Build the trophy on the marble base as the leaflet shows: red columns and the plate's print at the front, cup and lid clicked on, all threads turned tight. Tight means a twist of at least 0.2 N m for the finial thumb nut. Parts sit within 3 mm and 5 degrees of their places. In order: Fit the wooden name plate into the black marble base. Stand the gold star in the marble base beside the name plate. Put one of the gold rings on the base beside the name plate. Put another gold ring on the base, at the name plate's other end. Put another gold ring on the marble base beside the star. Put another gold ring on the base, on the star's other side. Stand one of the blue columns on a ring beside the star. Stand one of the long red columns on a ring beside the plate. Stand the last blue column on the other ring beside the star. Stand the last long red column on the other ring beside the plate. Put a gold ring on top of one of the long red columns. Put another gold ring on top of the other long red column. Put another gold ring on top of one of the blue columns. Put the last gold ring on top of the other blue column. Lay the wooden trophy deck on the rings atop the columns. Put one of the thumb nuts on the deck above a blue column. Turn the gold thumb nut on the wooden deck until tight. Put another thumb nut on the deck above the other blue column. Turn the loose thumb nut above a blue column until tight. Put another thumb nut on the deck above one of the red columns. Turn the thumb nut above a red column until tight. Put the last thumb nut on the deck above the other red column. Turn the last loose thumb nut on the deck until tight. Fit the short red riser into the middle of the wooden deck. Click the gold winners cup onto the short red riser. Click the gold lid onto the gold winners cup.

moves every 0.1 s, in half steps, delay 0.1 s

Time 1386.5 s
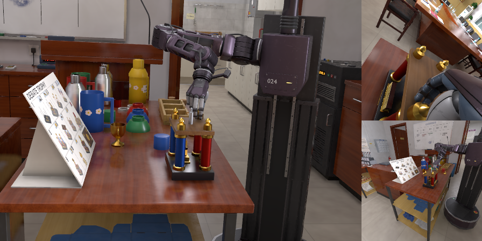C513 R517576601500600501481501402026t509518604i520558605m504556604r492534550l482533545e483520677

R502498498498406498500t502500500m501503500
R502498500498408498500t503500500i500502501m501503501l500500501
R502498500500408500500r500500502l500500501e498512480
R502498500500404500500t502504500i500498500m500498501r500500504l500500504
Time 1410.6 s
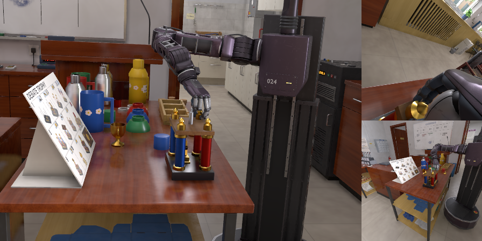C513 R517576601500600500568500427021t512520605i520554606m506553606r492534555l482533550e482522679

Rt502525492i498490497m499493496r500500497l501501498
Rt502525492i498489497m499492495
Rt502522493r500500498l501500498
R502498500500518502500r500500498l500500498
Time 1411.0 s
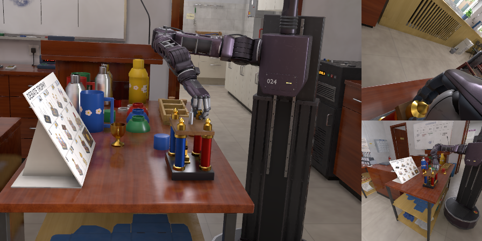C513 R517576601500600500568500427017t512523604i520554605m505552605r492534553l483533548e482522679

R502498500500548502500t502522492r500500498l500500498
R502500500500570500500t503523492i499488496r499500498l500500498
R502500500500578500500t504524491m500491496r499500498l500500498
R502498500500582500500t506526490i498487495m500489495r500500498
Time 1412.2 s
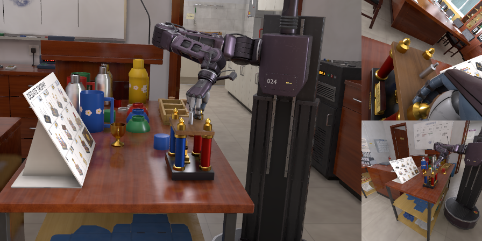C513 R517577601500600499439499421014t502525603i520550604m505552605r492536547l482535543e484517667

hold
Rt521528488i497487495m501488494
Rt516522492i497490496m501491496
Rt506508499i499496499m500497499
Rt499499500i500501500m499501500
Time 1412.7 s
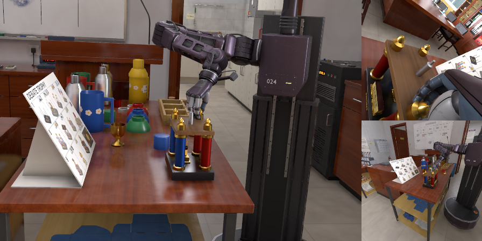C513 R517577601499600499436499423013t503525603i521551605m504551604r492536547l482535543e485516665

Rt500497500i500503500m499503500
Rt501495500i500505500m499505500
R502498500502500500500t507494501i500508500m501508500r500500503l500499503
Rt511495501i499506500r500499503
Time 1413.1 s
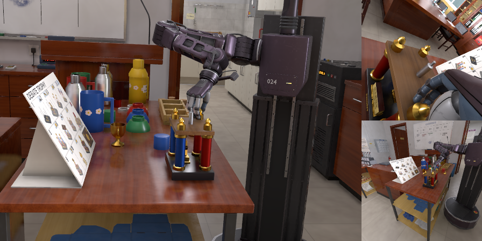C513 R517576600499600499435499424023t502520603i521555605m503555605r492536547l482535543e485516665

Rt509498501r500498506l501498505
R502500502500496500500t505501501m501501501r500500503l500500503
R502500502500474500500r500500503l500500502
R502500500502452500500l500500501
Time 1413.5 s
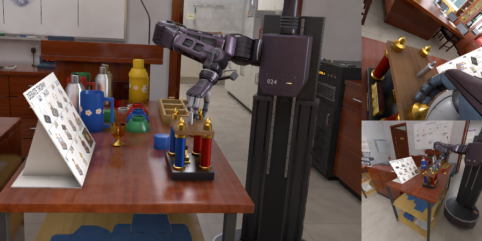C513 R517576600500600500436500423031t512517604i520560605m504561605r492534552l482533547e485516665

R502498502500440500500r500500502l500500501
R502498502500438500500l500500501
R502500502500436500500r500500501e498508549
R502500500500436500500r500499501l501499501
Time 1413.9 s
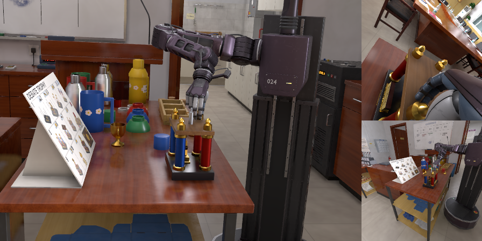C513 R517576601500600501476500403029t512518605i520560605m505561606r492535554l482534549e483519675

R502498500500436500500
R502498500500442500500e498514523
R502500500498462498500
R502500500
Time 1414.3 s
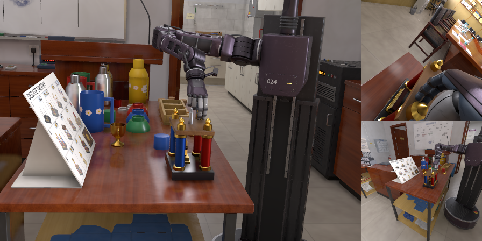C513 R517576601500600500519500402029t512518605i520560605m505561606r492534555l482533550e483520682

hold
Rt500506500i500497501m500494500
hold
Rt500501499i500496500m500494499
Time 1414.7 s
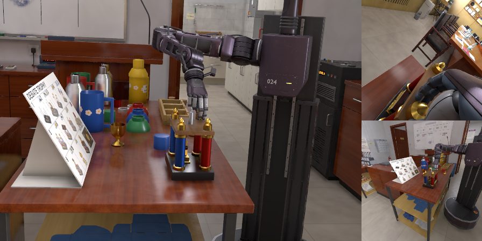C513 R517576601500600500522499402027t513519605i520560605m505559606r492534555l482533550e483521683

Ri500494500m500494500
Ri500494500
Ri500494500m501500500
Ri500498499m500498499
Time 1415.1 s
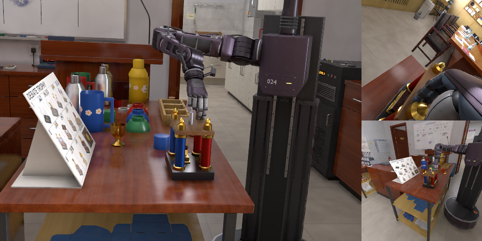C513 R517576601500600499522499402021t512519604i520553606m505553606r492534555l482533550e483521683

Rt501513498i499495498m500493497r500500499l500500499
Rt502521494i498491496m499488495r500500497l500500498
Rt502521494i498490497
R502498500500504502500t502521494i498489497m500488495r500500498l501500498
R502500500502526502500m500489495r500500498l501501498
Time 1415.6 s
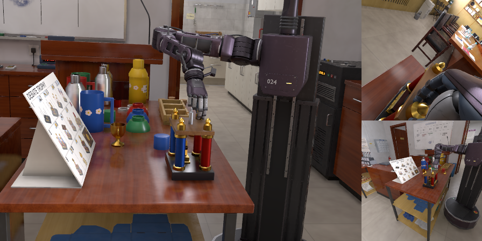C513 R517576601500600500522500402018t513521604i520552605m505551605r492534553l482533548e483521683

R502500500502548500500r500500498
R502500500500560500500r500500498l500500498
R502500500500562500500
R502500500500564500500t507523492i498488495m499488495r500500498l500500498
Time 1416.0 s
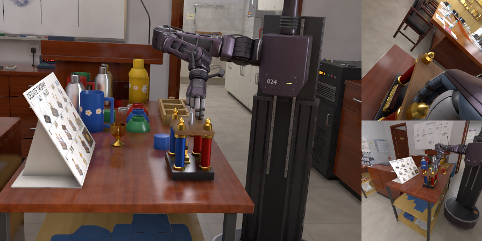C513 R517576601500600500487500401017t509522604i520551606m505551605r492534550l483533545e483521680

R502500500500564502500t509525491i498487495m499487494r500500498
R504498499500564502500t511528489i498486494m500486493l500501499e507480442
R504498499500560500500t513528489m500486493r499501499l500501499e512466438
R504498499500538500500t515527489
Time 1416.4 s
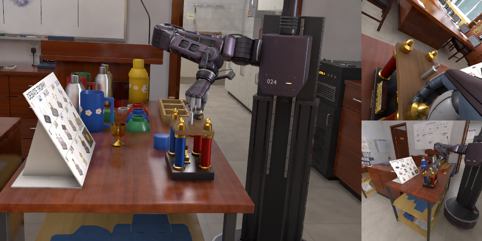C513 R517577601500600500445500417014t504524603i521550605m506551605r492534548l482534544e483519670

Rt517527489m499485493l500501499
R506498499500504502500t519527489r500501499
Rt519526489i496486494
hold
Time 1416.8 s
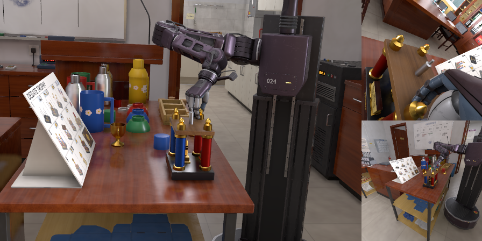C513 R516577601499600499435499424012t507524603i521550605m507548605r491535547l482535543e485516665

hold
Rt513527489i497484494m497493496r500501500
hold
R503498493t510521492i497488495m499498499
